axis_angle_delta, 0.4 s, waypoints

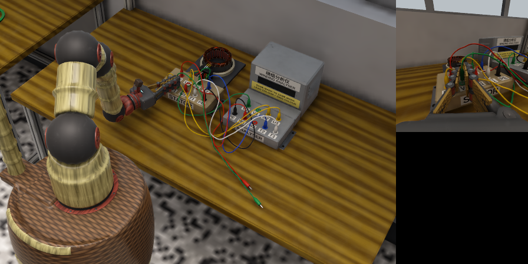R 743 210 88, 95 -31 -1, -31 -95 0, 10. Base. Camera -552 -735 1511, 57 37 -73, 55 -84 1

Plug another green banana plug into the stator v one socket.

position: -0.2 -0.1 -1.3; rotation: 0.14 0.99 0.07 1.1; gripper: 0.0
base: 0.0 0.0 0.0
